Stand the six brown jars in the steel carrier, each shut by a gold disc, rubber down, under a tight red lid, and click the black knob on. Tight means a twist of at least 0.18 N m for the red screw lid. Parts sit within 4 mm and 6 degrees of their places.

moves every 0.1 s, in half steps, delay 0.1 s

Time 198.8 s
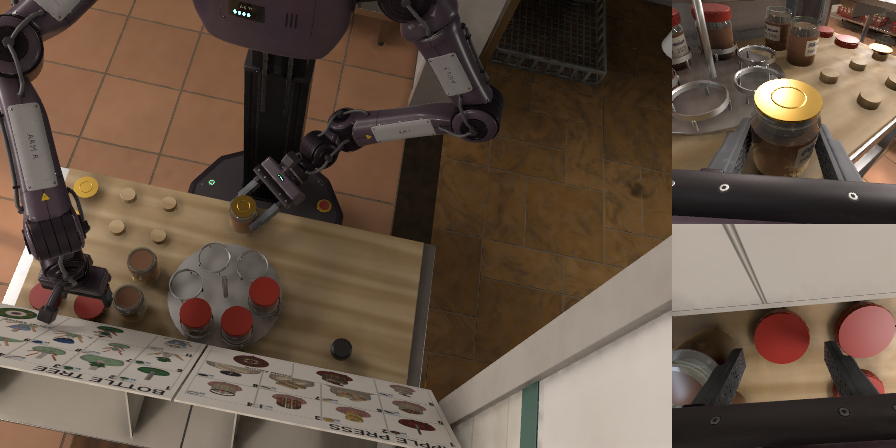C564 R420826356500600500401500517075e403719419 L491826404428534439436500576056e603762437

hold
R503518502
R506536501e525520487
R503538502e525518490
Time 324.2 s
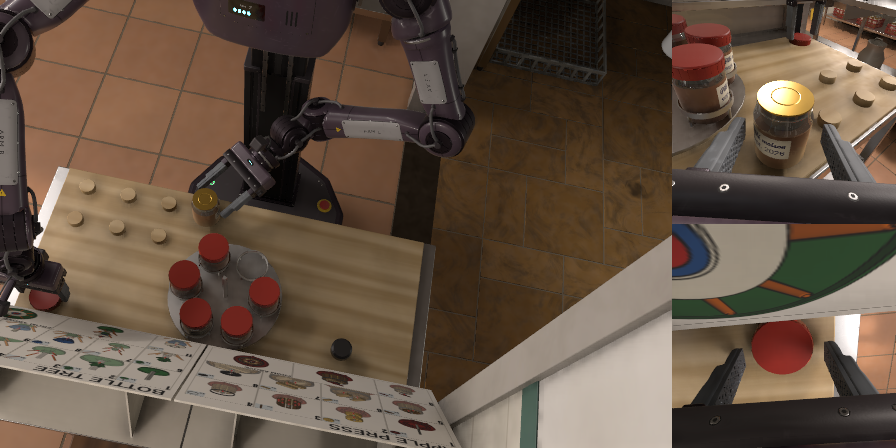C564 R398831360500600500402500518074e399722424 L474824410428534440436500577071e588768431

R502510504 L490508494
R502504504
hold
hold
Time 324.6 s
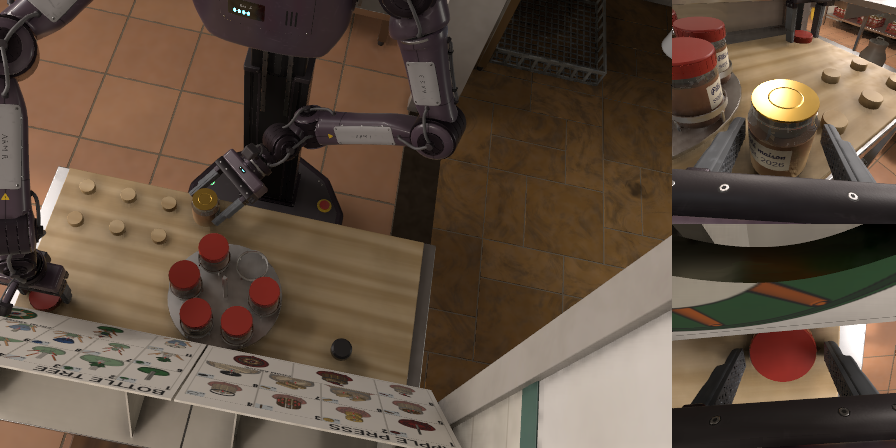C564 R398834360500600500402500518074e400724423 L471826407428534440436500577071e585770431

hold
hold
hold
R502496504
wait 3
R501498503500500500471 L502498501498500499473
hold
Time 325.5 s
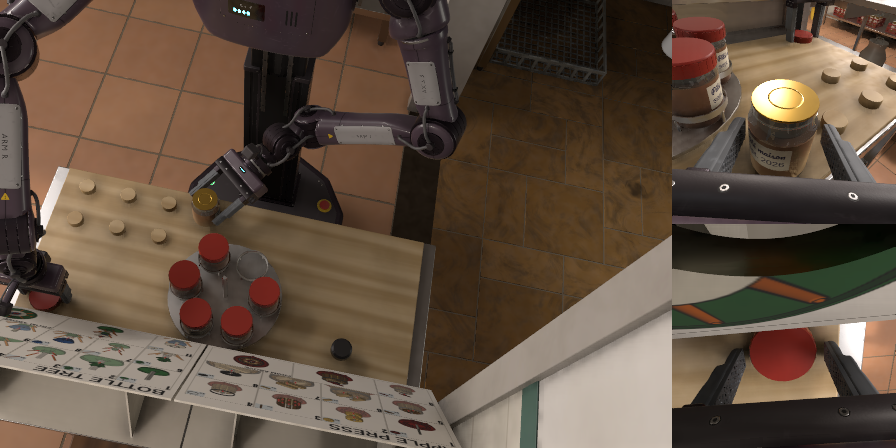C564 R399833360500600500402500518074e399724423 L471826407428534440436500577071e585769431

hold
hold
hold
L502500504
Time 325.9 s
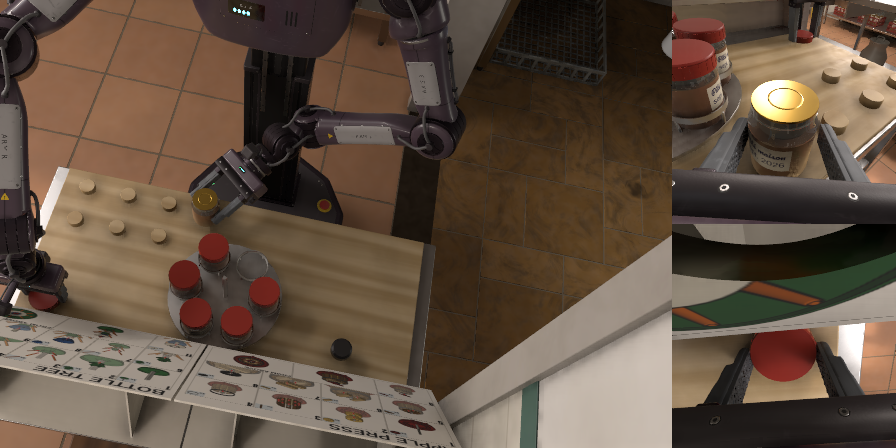C564 R398834360500600500402500518059e399724423 L471826407428534439436501577057e585770431

hold
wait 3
R514478508500476500500
R524460518500450500500
R535460524500422500500e480458509
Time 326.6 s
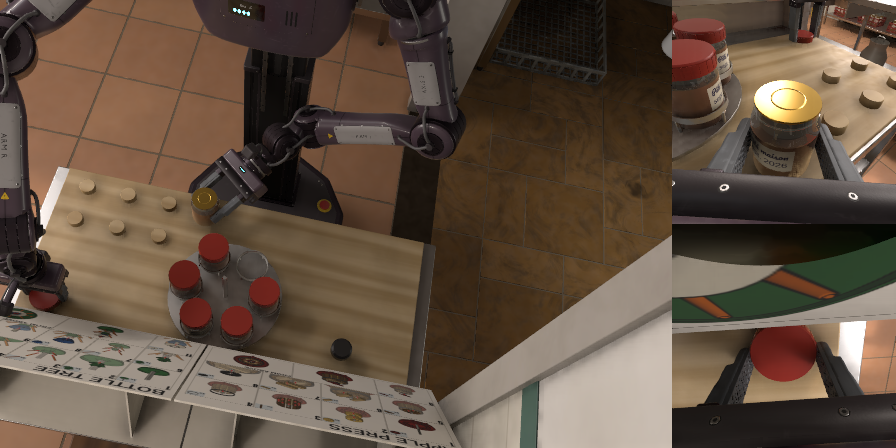C564 R399832360500600500401500510059e398723424 L471826407428534440436501577057e585770431

R545472530500400500500e488454504
R550478533500390500500
R552478534500388500500
R552480534500390500500
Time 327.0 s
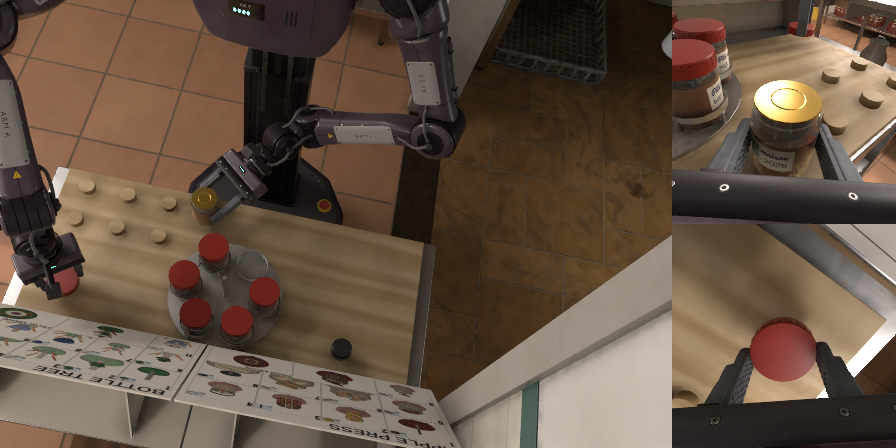C564 R408825366500600500417500444059e394713426 L471826407428534440436501577057e585769431

R552480534500390500500e497478498
R552482534500388500500e497484501
R552482534500388500500e497488501
R552482534500388500500e498492499
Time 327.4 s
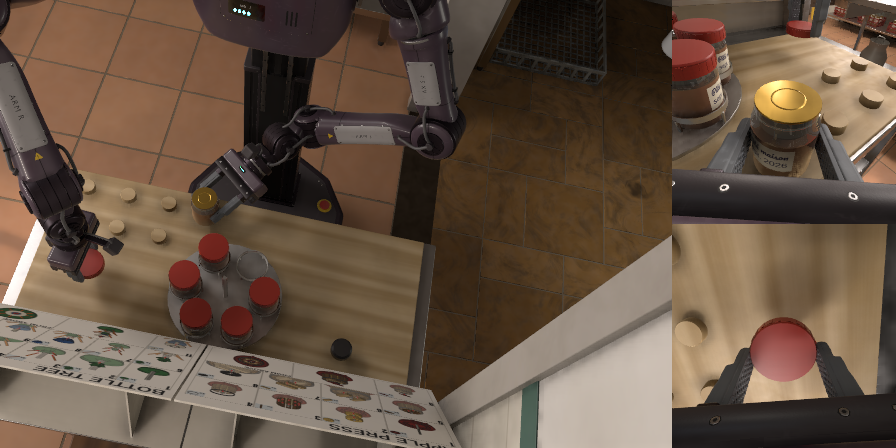C564 R419822374500600499488500401059e392707428 L471826407428534440436501577057e585770431

R552482534500388500500e501490498
R552484534500388500500e506490494
R553484533500390500500e506500494
R553482533500388500500e505508496
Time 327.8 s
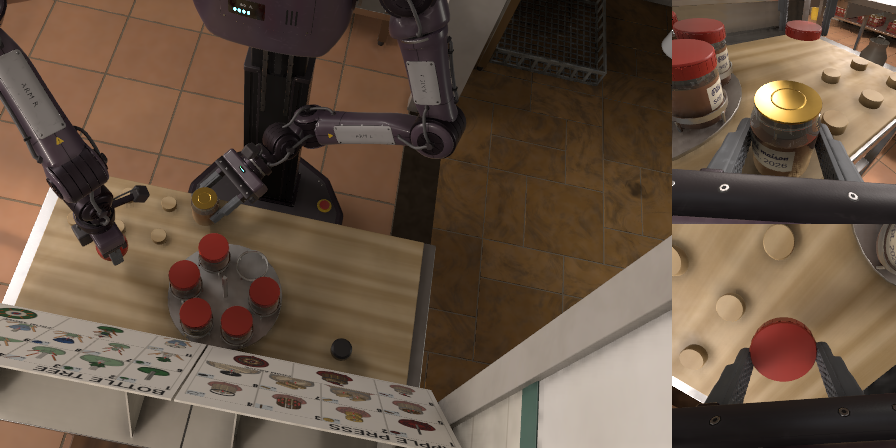C564 R430818381500600500566499425059e392705428 L471826407428534440436501577057e585769431

R552484534500388500500
R551486536500390500500
R552484534500390500500e513496487
R553486535500388500500
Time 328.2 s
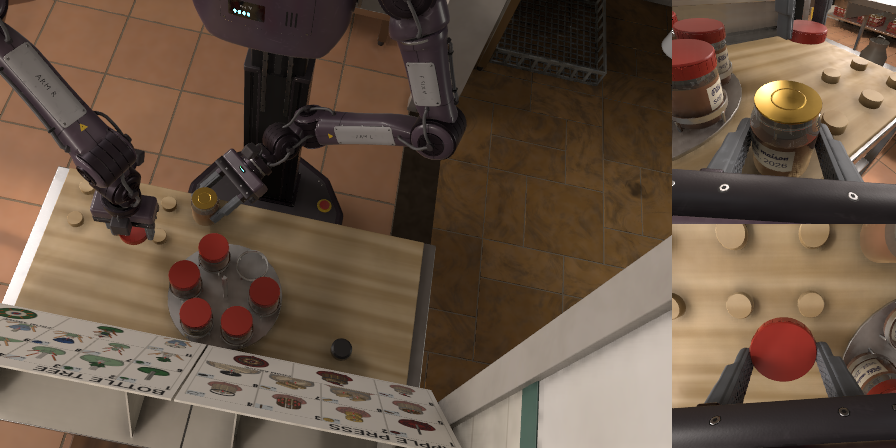C564 R441815388500600500600500500059e393703427 L471826407428534440436501577057e585770430

R552486534500388500500
R553486533500388500500
R552488534500388500500e525490478
R552490534500390500500e528496477
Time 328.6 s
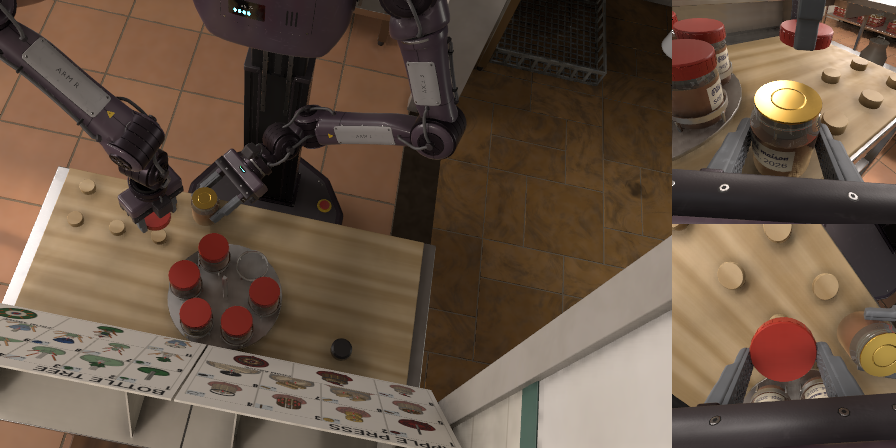C564 R452812395500600500565500576059e398701423 L471826407428534440436501577057e585770431

R552490534500390500500e535490474
R553490535500388500500
R553492535500388500500
R552496534500388500500
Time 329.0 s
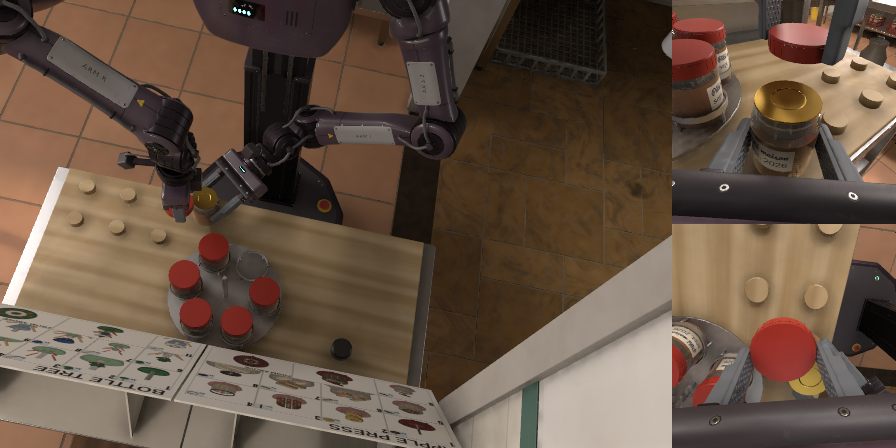C564 R463810403500600500486500599059e405698417 L471826407428534440436501577057e585770431

R548498532500396500500
R530498521502436501500
R511500509
hold
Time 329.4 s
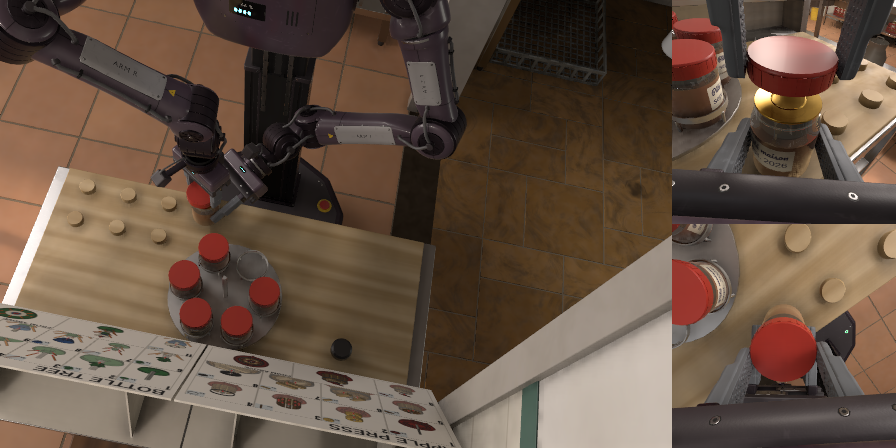C564 R473810409499600500425500567059e414695412 L471826408428534440436501577057e585770431

hold
R499498502498500499500
hold
R502506504
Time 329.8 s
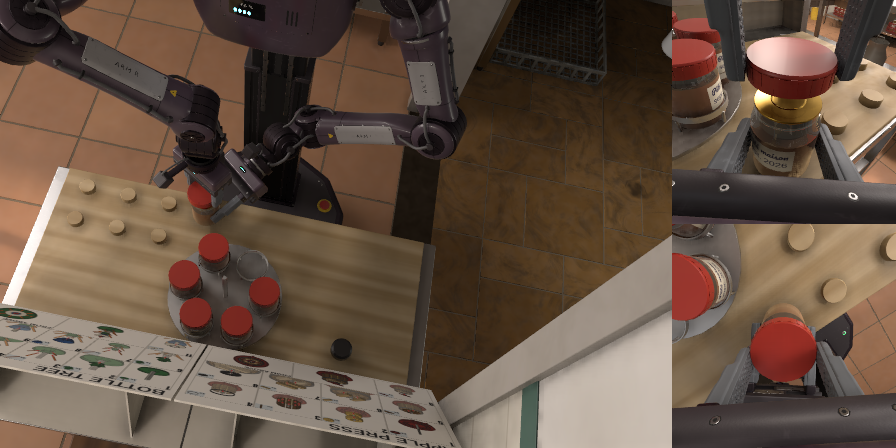C564 R473810409500600500425500566059e414695412 L471826408428534440436501577057e585770431

R506520506
R506530509
R503530507
R501522503500524500500
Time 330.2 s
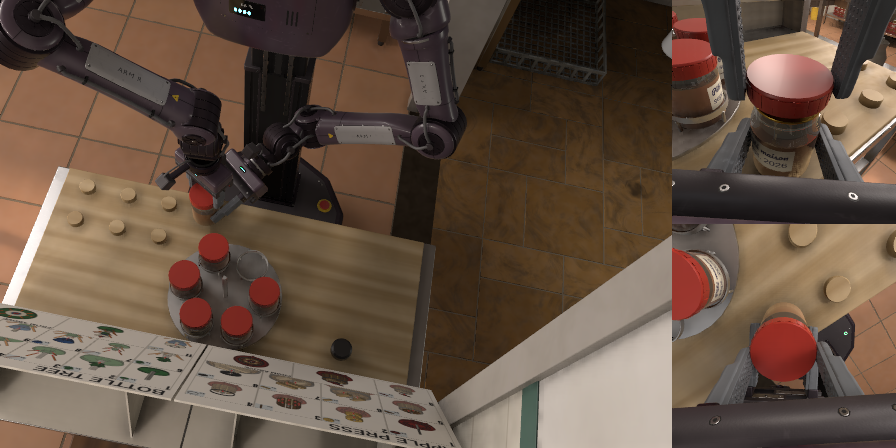C564 R473814410500600500425500566059e415698411 L471826408428534440436501577057e585770431

R503508499500570500500
R501504498500604500500e488528504
R501506498500612500500
R499506497500614500500
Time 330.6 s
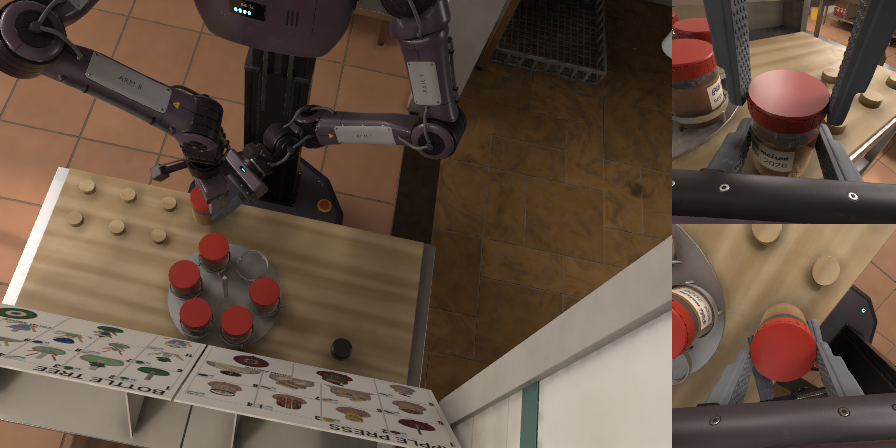C564 R474816409500600500461500592059e414703412 L471826408428534440436501577057e585770431

R499506497500614500500
R498506499500614500500
R497506498500616500500
R496506500500616500500e484528511
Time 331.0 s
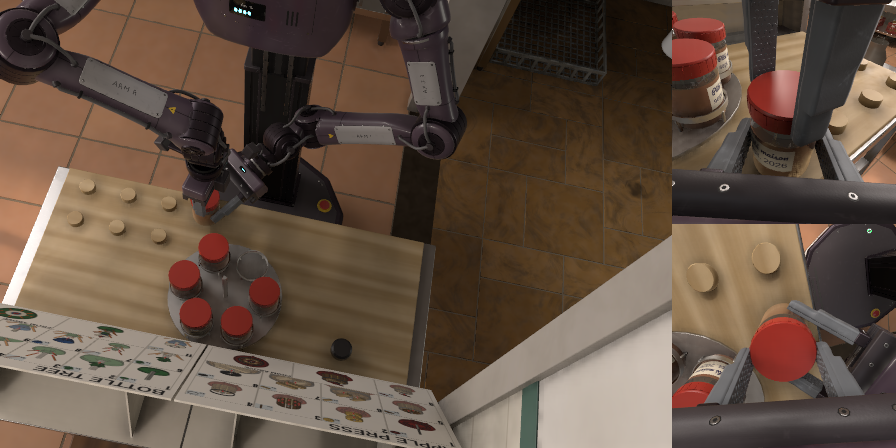C564 R474816408500600500544500590059e411710413 L471826408428534440436501577057e585770430

R496506500500614500500
R494506501500614500500
R493506503500614500500
R495506504500614500500e488524511
